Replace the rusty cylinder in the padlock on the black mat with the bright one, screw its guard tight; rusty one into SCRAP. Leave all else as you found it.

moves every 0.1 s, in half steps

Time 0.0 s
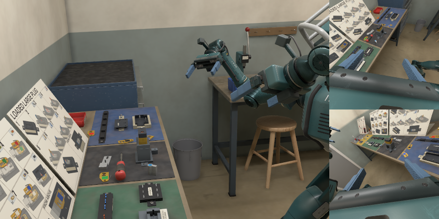C518 R533584613455539419419520555110e602623654 L551567460448558562585530543110e621593403

hold
R500496500 L500496500
R500488500e500488500 L500488500e500488500
R500476500e500476500 L500476500e500474500
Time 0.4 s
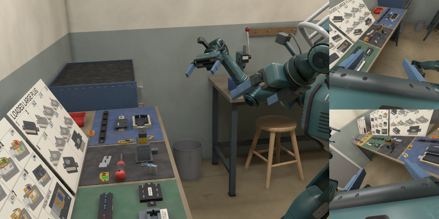C518 R532582613455539419419520555110e602621654 L551565460448558562585530543110e621592403

R500464500e500464500 L500464500e500464500
R500454500e500456502 L500456500e496458501
R500448500e498448502 L500448500e494452503
R500450500e500452502 L500450500e496452501
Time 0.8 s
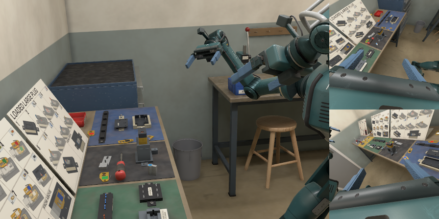C518 R533572613455539420419520555110e602612655 L551555460448558562585530543110e621583403

R500456500e500456500 L500456500e500456500
R500460500e500460500 L500460500e502458500
R500462500e500462500 L500462500e502462500
R500464500e500464500 L500464500e500464500
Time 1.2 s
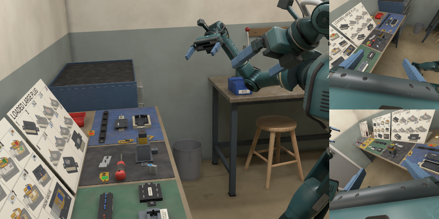C518 R533563613455539420419520555110e602603655 L551546460448558562585530543110e621574403

R500464500e500464498 L500464500e500464500
R500458500e500460500 L500458500e500458500
R500460500e500460500 L500460500e500460500
R500462500e500460500 L500462500e500462500
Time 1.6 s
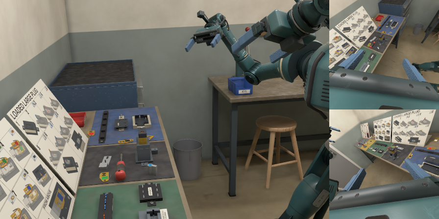C518 R533555613455539419419520555110e602594655 L551537460448558562585530543110e621566403

R500462500e500462498 L500462500e502462500
R500458500e500460500 L500458500e500458500
R500460500e500460500 L500460500e500460500
R500462500e500462500 L500462500e500460500
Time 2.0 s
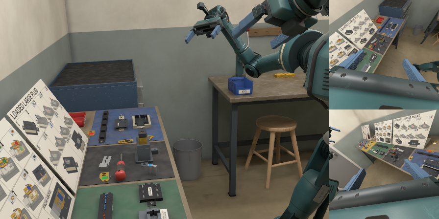C518 R533546613455539419419520555110e602586655 L551529460448558562585530543110e621557403

R500464500e500464500 L500464500e502462500
R500472500e502470498 L500472500e504468497
R500482500e501480496 L500482500e506478497
hold
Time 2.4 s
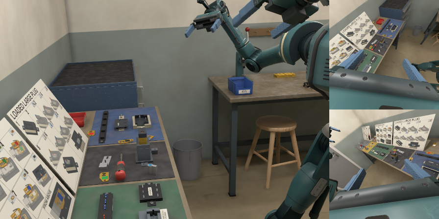C518 R533541613455539419419520555110e602579654 L551524460448558562585530543110e621550403

hold
hold
hold
hold
B502499500
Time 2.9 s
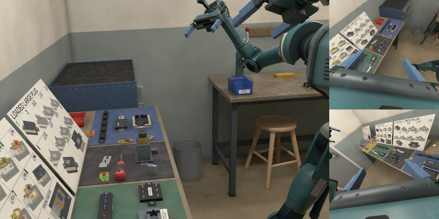C518 R533541613455539419419520555110e602580654 L551524460448558562585530543110e621550403

B508497498
B519494496
B531490494
B542485492
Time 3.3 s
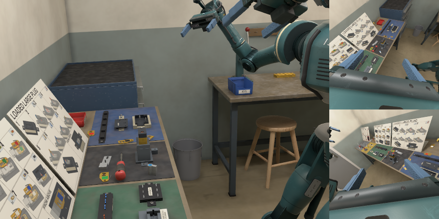C518 R526541615454539420419520556110e596579655 L543523462448558563585530543110e613550404

B550482490
B555480488
B559479487
B562478487
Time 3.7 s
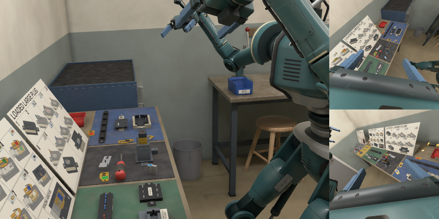C518 R505541623452539422421520558110e576579660 L516524469450558564587530540110e584550409

B561479488
B559479488
B555481489
B549483490
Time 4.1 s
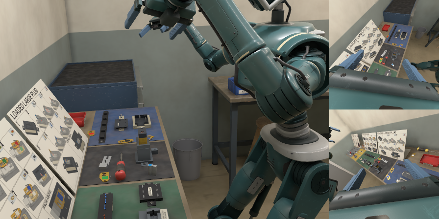C518 R481541631449539423423520561110e554579666 L487524477453558566588530536110e552550415

B540486492
B529489494
B518494496
hold
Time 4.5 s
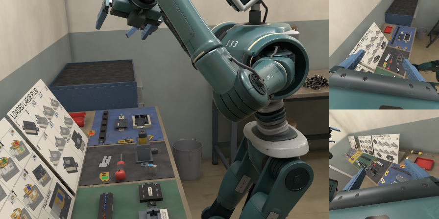C518 R468542636448539424425520562110e542579670 L471524482454559567589530535110e536550418

hold
hold
hold
hold
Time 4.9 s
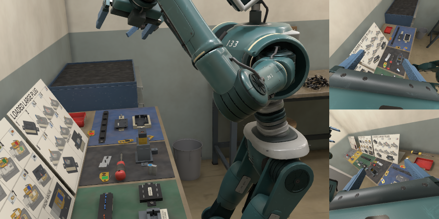C518 R469541636448539424425520563110e542579670 L472524482454558567589530535110e536550418

hold
hold
R500510490493492493495 L499512504502492489497
R499522476487484484485 L494526511502480477492
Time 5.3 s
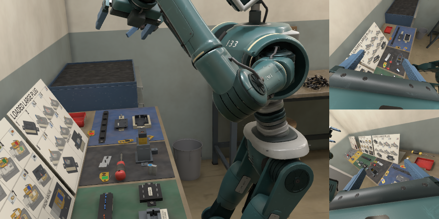C518 R468542635450539423424522561105e542580670 L472525482454559566589527537107e536550418

R498532460481476473500 L491540518504470467500
R500534447479470465488 L492548520505464460494
R497534433480468459500 L494554520506460456500
R496532423485470454486e467472500 L492556522504458455494
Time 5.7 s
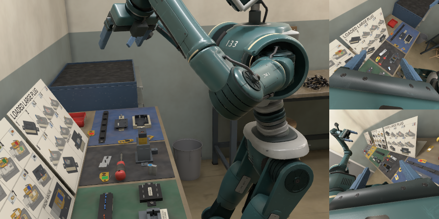C518 R468549624476536410422549539084e539577670 L470534486457570557581502559096e534549419

R493526412495476450500e447478490 L492556522504454456500
R492518404502482449489e433488478 L492556522504452458494
R490508396510492447500e425492469 L492556522503450461500
R488502394517502448500e424494464 L492556522501450461495
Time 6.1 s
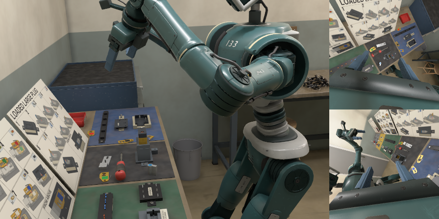C518 R466553604503539408442576530065e526573666 L468547491462581545552479583084e529548422

R485496397519512452500 L492554522501450463500
R485492401522518453500 L492554522500448465494
R487490409524520457500 L492554522498446468500
R489490419523522463500 L492554522498444470494
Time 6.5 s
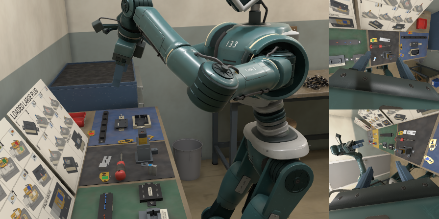C518 R464552583510551415475584548065e511570657 L466558496470590531510471595073e523547427

R491492441517520472500 L494554522497442474500
R495496462511514482500 L494554522495442474495
R497498482504506491500 L494552522494442477500
L492552522494440479495
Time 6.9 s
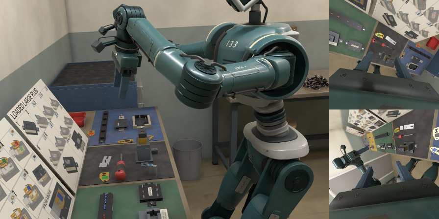C518 R462551573510557419493582557065e505567652 L465570500477596516464476590062e516548434

L492554522492440481500
L494554522491440483496
L494552522489440486500e471494540
Re500502498 L494552522490438488497e473484542
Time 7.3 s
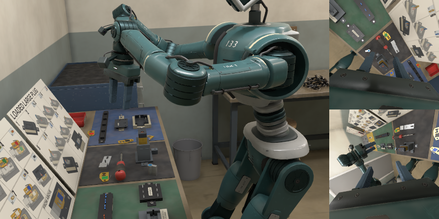C518 R462551573510557419493582557065e505566652 L464580505484599503430486570053e510548442

L492550522488438490500e474492544
L492552522486440490500e473494550
L492552522485438495500e474486554
L494552522483440497500
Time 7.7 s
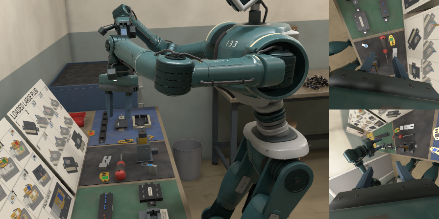C518 R462551573510557419493582557065e505567652 L462593510494599486404498528050e504546453

L496564521483442497500
L495580517485450499500
L496592511490468500500
L499590504496486501500
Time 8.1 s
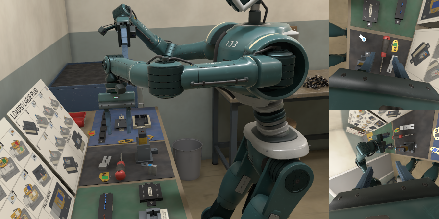C518 R462551573510557419493582557065e504567652 L461609513502597475400500493050e500552463

L500574502
L500552500
L500524500500500500500
L500508500
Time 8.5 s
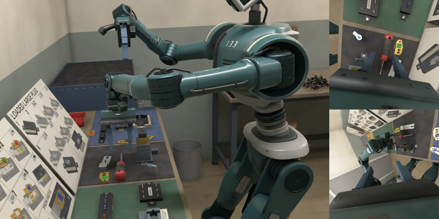C518 R462551573510557419493582557065e504567652 L461621513502597475400500491050e500558464

hold
hold
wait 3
L496522509
L489546518
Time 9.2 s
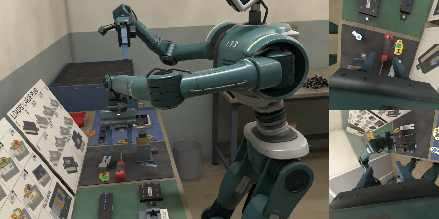C518 R462551573510557419493582557065e504567652 L460622514502597475400500491050e499559465

L491560518
L494560511
L497554505
L498544500
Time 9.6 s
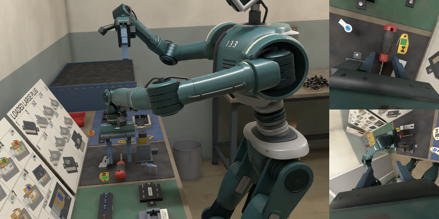C518 R462551573510557419493582557065e504567652 L459635517502597475400500491050e499565470

L500526500
hold
hold
L500500500500500500460
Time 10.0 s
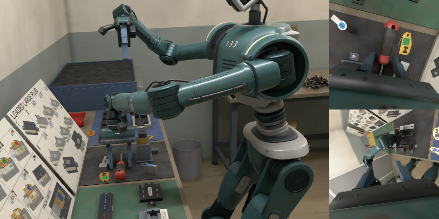C518 R462551573510557419493582557065e504567652 L459638517502597475400500491050e499567470

L500500500500498500460
L500500500500500500460
L500500500500500500462
hold
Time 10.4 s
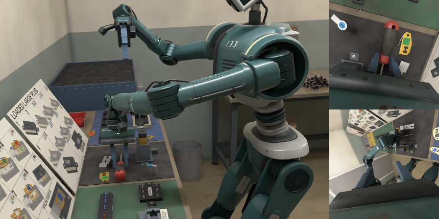C518 R462551573510557419493582557065e504567652 L459638517502597475400500491027e499567470

hold
hold
hold
L500474500
L500448500
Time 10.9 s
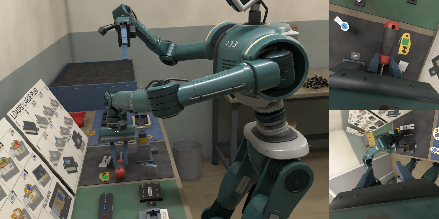C518 R462551573510557419493582557065e504567652 L459636517502597475400500491026e499566470

L500426500
L500416502502504500500
L501418506507518497500
L502430510511532496500
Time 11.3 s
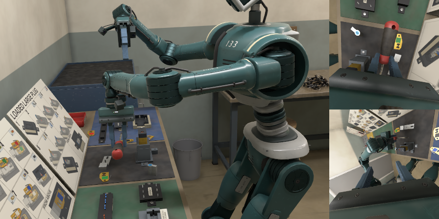C518 R462551573510557419493582557065e504567652 L459618517501598478400501500026e499558467

L505450513515546495500
L505466515519556494500
L503472518522560496500
L503472518522558498500
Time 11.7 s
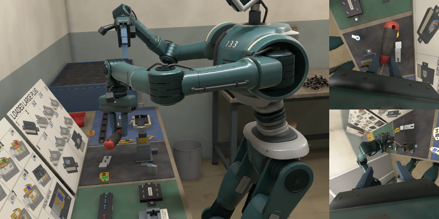C518 R462551573510557419493582557065e504567652 L460610521499600492408502540026e500555462

L505472517520558500500
L505474515521560502500
L505474517521560504500
L503472518520560506500
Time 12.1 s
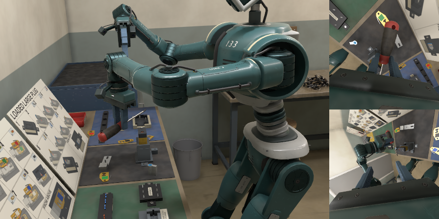C518 R462551573510557419493582557065e504567652 L461605524497600507430493571026e502555456

L503472518520560508500
L505472517521558512500
L505472517519558515500
L505470515517558517500
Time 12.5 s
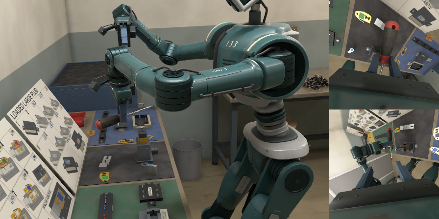C518 R462551573510557419493582557065e504567652 L462598528495597524474476593026e504555452

L505472517518558519500
L505472517518558521500
L505470517519558523500
L505470515519554525500
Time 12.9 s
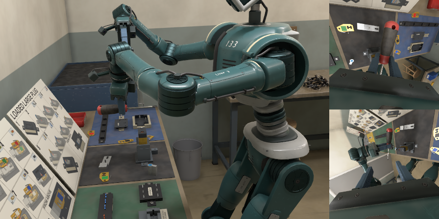C518 R462551573510557419493582557065e504567652 L463592532494592539519463591026e506557449

L505470517517554527500e509502484
L503470516518554531500e509502484
L503468516517552533500e510510486
L505470515517550533500
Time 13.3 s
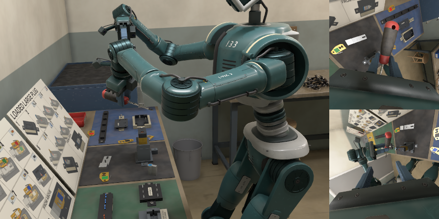C518 R462551573510557419493582557065e504567652 L464586536492584553560462570026e508559445

L505468517517550535500
R500502498 L505472517517548537500
R501508484 L505470515516546540500
R504518467 L505470515516544542500
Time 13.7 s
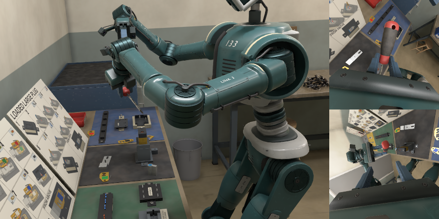C518 R462552571510557419493582557065e504567651 L465579539490575566589476540026e510562444

R506522458 L505470515516542542500
R506522458 L505472513513538538500
R505520462 L504478509510528529500
R504518469 L503486506508520519500
